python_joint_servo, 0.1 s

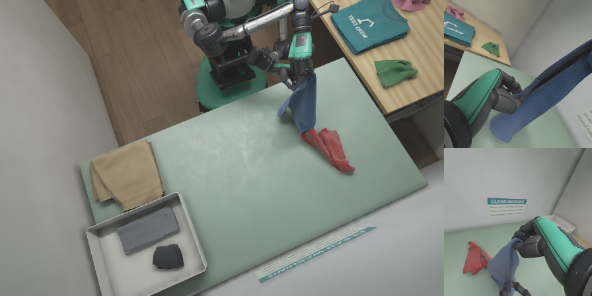R joints 131 4 -75 75 48 -104 105, 620 53 374, 52 17 -84, 70 -65 30, 0, tips 18 46 122, 24 59 127, 4 53 124, -12 49 122, -27 51 109. L joints 58 -3 -48 108 -54 -115 129, 587 62 202, 96 4 -29, 4 -100 2, 5, tips 16 -39 122, 21 -57 124, 4 -61 124, -13 -59 121, -27 -61 109. Torso joints 136. Base. Camera 997 -421 1206, -27 9 -96, 38 92 -2
right.servo_j([2.287, 0.073, -1.314, 1.310, 0.833, -1.821, 1.839])
right.gripper.move(0.000)
right.move_thumb(0.018, 0.046, 0.122)
right.move_index(0.024, 0.059, 0.127)
right.move_middle(0.004, 0.053, 0.124)
right.move_ring(-0.012, 0.049, 0.122)
right.move_little(-0.027, 0.051, 0.109)
left.servo_j([1.016, -0.052, -0.834, 1.882, -0.934, -2.006, 2.254])
left.gripper.move(0.005)
left.move_thumb(0.016, -0.039, 0.122)
left.move_index(0.021, -0.057, 0.124)
left.move_middle(0.004, -0.061, 0.124)
left.move_ring(-0.013, -0.059, 0.121)
left.move_little(-0.027, -0.061, 0.109)
torso.move(0.136)
base.move(0.000, 0.000, 0.000)

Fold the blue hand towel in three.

right.move_thumb(0.020, 0.073, 0.107)
right.move_index(0.020, 0.036, 0.117)
right.move_middle(0.005, 0.045, 0.120)
right.move_ring(-0.012, 0.050, 0.122)
right.move_little(-0.027, 0.052, 0.109)
left.gripper.move(0.000)
left.move_thumb(0.019, -0.064, 0.110)
left.move_index(0.020, -0.043, 0.119)
left.move_middle(0.004, -0.053, 0.122)
left.move_ring(-0.013, -0.057, 0.121)
left.move_little(-0.027, -0.058, 0.109)
